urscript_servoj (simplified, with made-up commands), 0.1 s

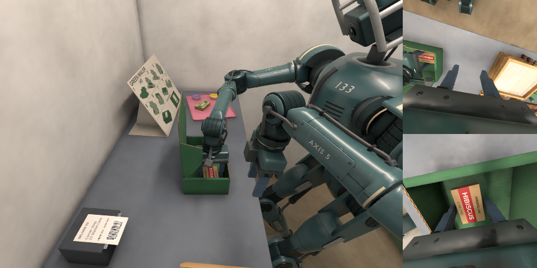R joints 77 8 -92 81 -102 85 -20, 456 24 25, 0 -1 -100, 100 5 0, 64. L joints 104 63 -89 128 98 -94 65, 364 231 211, 9 0 -100, 1 100 0, 50. Torso joints 345. Base. Camera 505 595 615, -2 -81 -58, -100 1 2
right: servoj([1.3405, 0.1442, -1.6062, 1.4056, -1.7856, 1.4758, -0.3433])
right: rq_move(107)
left: servoj([1.8134, 1.0946, -1.5507, 2.2285, 1.7189, -1.6469, 1.1345])
left: rq_move(138)
set_torso([0.345])
set_base([0.000, 0.000, 0.0000])

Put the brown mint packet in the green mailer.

right: servoj([1.3662, 0.1492, -1.5898, 1.4240, -1.7647, 1.5017, -0.3350])
set_base([0.000, 0.000, -0.0001])
